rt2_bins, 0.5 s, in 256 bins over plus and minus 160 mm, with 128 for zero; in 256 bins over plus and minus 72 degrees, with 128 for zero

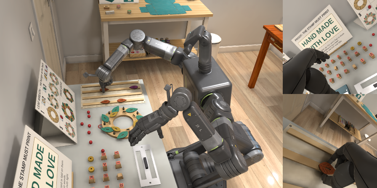R 554 -298 840, 0 -3 -100, -16 -99 3, 16, tips 15 25 125, 15 68 126, 6 43 74, -10 40 66, -21 39 59. L 425 384 1109, 2 0 -100, -100 0 -2, 96, tips 15 12 123, 21 -106 124, 4 -106 125, -13 -107 122, -28 -104 102. Base. Camera 597 1098 1898, -16 -77 -62, -98 17 3

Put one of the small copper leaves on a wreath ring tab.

0 128 128 136 128 128 128 255 128 130 127 128 127 128 128 128 125 128 128 126 128 128 125 128 128 128 128 128 128 0 128 128 128 128 128 128 128 128 128 128 128 128 128 128 128 128 128 128
